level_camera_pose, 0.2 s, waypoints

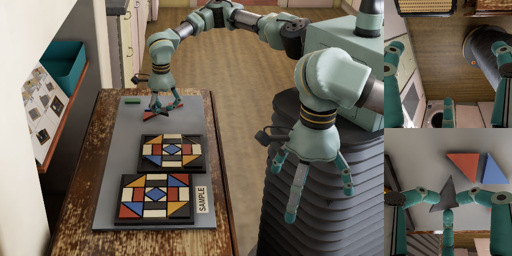R -97 793 1421, 0 100 0, 49 0 87, 28, tips 0 -22 132, 19 11 132, -19 11 133. L 218 547 679, 0 100 0, -51 0 86, 142, tips 0 82 147, 71 -41 147, -71 -41 147. Base. Camera 1600, 1 52 85, 100 -1 0
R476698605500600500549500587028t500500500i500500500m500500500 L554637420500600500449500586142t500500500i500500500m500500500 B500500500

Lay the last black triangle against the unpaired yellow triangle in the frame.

R473698595500600500510500600013t500504497i497497498m504497497
